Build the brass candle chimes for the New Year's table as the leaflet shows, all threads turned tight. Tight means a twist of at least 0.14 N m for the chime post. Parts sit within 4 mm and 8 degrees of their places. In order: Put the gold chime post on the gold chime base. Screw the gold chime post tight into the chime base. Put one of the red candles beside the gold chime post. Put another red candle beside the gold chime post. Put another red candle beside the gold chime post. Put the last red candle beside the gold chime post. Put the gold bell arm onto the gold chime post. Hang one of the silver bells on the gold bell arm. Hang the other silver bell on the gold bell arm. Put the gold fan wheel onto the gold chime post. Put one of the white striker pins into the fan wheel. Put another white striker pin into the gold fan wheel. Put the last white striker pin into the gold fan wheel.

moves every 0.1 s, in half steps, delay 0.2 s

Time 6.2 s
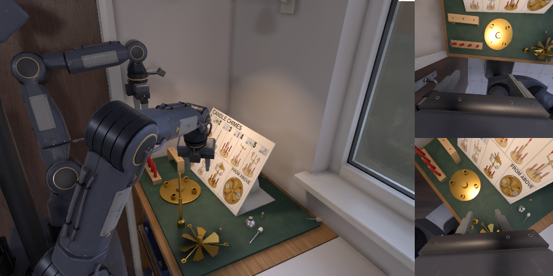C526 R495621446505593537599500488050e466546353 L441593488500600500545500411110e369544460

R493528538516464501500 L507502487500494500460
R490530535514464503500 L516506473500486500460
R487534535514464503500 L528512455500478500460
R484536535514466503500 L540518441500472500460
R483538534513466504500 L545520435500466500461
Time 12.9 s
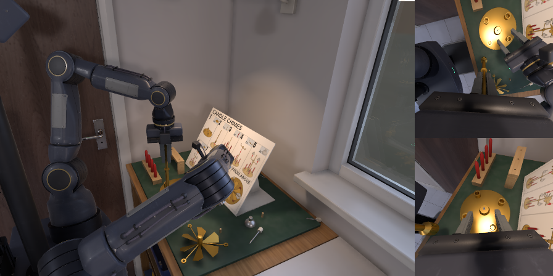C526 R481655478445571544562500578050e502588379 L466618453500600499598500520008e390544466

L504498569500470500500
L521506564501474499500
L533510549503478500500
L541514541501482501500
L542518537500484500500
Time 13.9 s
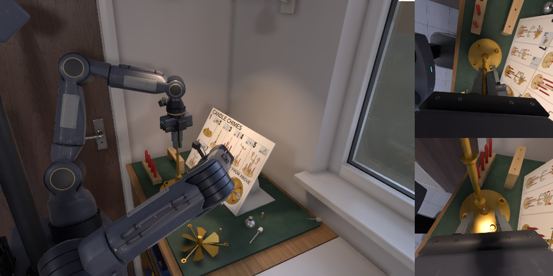C526 R481655478445571544562500578050e502588379 L474622482500600500581500559008e398547471

hold
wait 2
L500500497
L500504497
L497508497
L497508497
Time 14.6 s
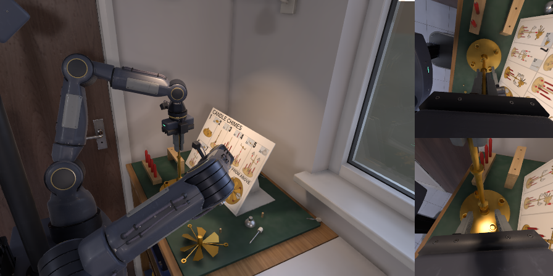C526 R481655478445571544562500578050e502588379 L475625483500600500580500560008e399547472

L499508499
L499508499
L499508499
L497508497
L497506497
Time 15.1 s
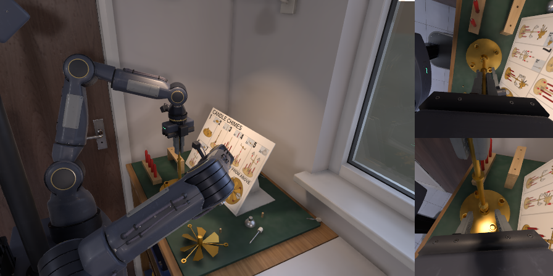C526 R481655478445571544562500578050e502588379 L475627483500600500580500560008e400548472

hold
L499498499
hold
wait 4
L497498497500544500500
L497498497500586500500
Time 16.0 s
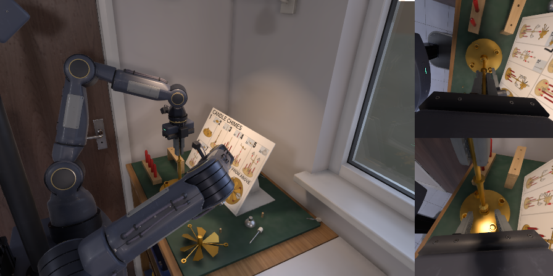C526 R481655478445571544562500578050e502588379 L475629483500600500580500560008e400548472

L497498497500604500500
L499498499500602500500
L499498499500578500500
L499498499500552500500
L499498499500538500500
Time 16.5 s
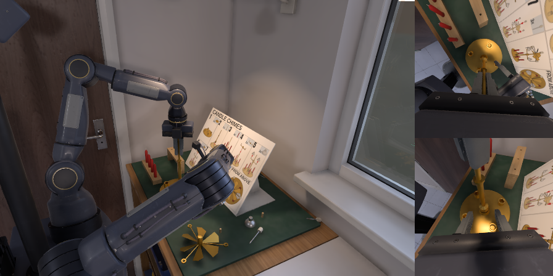C526 R481655478445571544562500578050e502588379 L475629483500600500600500496008e400549474

L499498499500536500500
L499498499500534500500
L499498499500538500500
L499498499500564500500
L499498499500592500500
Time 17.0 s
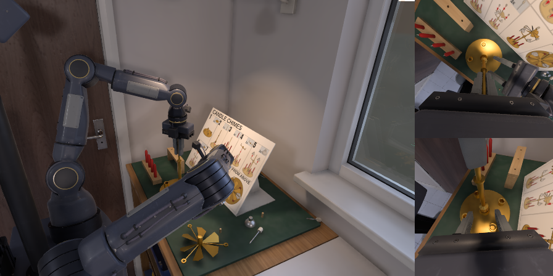C526 R481655478445571544562500578050e502588379 L475629483500600500589500455008e399549475

L499498499500604500500
L500498497500600500500
L500498497500578500500
L500498497500552500500e501508513
L500498497500538500500
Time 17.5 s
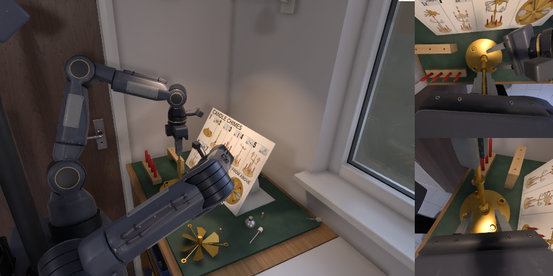C526 R481655478445571544562500578050e502588379 L474629483500600500528500404008e399550477

L500498497500536500500
L500498497500536500500
L500498497500540500500
L500498497500564500500
L500498497500590500500
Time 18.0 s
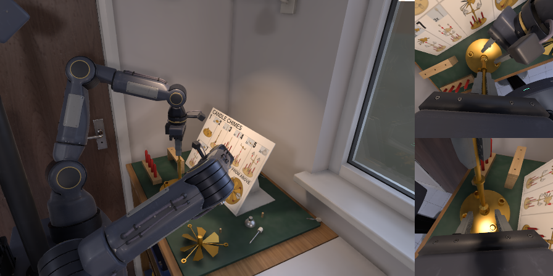C526 R481655478445571544562500578050e502588379 L474629483500600500492500400008e398551479

L500498497500604500500
L499498496500602500500
L499498496500578500500
L500498494500552500500
L500498494500538500500
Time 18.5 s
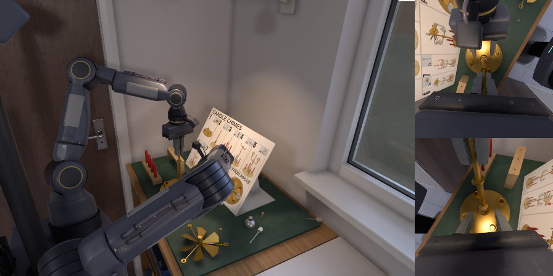C526 R481656479445571544562500578050e502588379 L474629483500600500422500438008e398552481

L499498496500536500500
L499498496500536500500
L499498496500540500500
L499498496500564500500e503510517
L499498496500590500500
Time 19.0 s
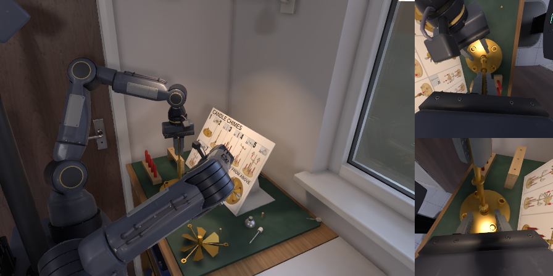C526 R481655479445571544562500578050e502588379 L475629483500600500405500470008e398553482

L499498496500602500500
L499498496500608500500
L497498494500608500500
L497498494500608500500
L497498494500608500500e501520524
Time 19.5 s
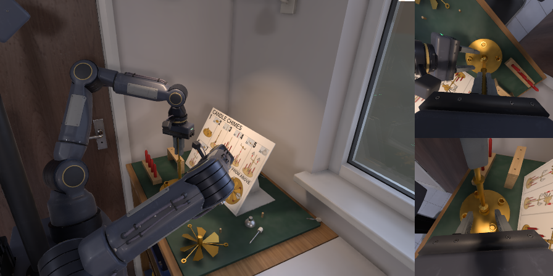C526 R481656479445571544562500578050e502588379 L475629483500600500410500543008e398556486

L497498494500600500500
L496498496500562500500
L496498496500524500500
hold
hold
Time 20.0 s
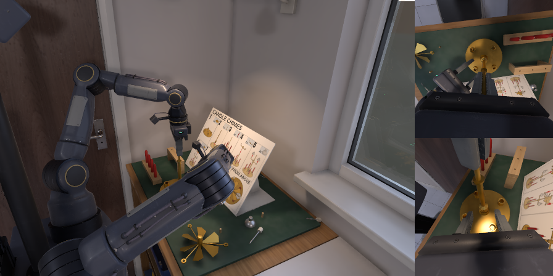C526 R481655479445571544562500578050e502588379 L475629483500600500474500597008e397559491

L497500497500500500512
L496500499500492500500
L496500499500452500500
L496500499500410500500
L496500499500390500500
L499498499501384499500
